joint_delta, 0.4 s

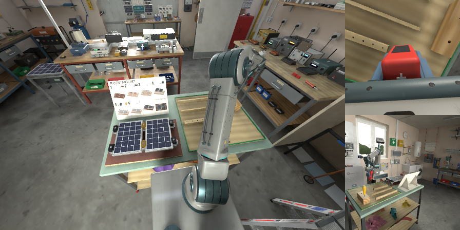R joints 14 38 -41 82 40 68 -88, 547 -347 255, 22 9 -97, 42 -91 1, 42. Torso joints 610. Base. Camera 0 137 738, 64 -11 -76, -17 -99 0

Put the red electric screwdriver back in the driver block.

R623662492203558581703490 B500500500
